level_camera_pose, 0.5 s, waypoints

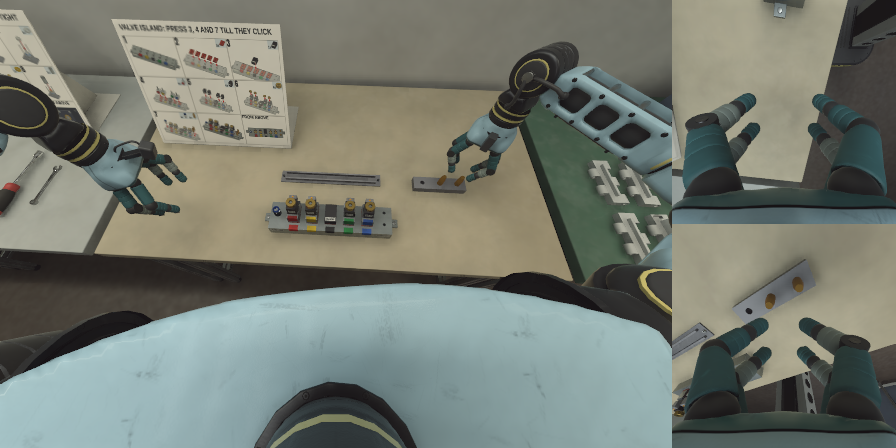R 315 452 346, -7 99 -10, 84 0 -54, 31, tips 19 -24 131, 19 23 131, -19 23 131, -19 -23 131. L -351 407 245, 22 98 2, 7 0 -100, 58, tips 19 37 131, 19 -37 131, -19 -36 131, -19 37 131. Base. Camera 573, 0 92 40, 100 0 0
R579613336493599490584500446031t500500500i500500500m500500500r500500500 L412602311522598502507500400058t500500500i500500500m500500500r500500500 B500500500

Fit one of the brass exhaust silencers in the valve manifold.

R587623338495599489589500454031t500500501
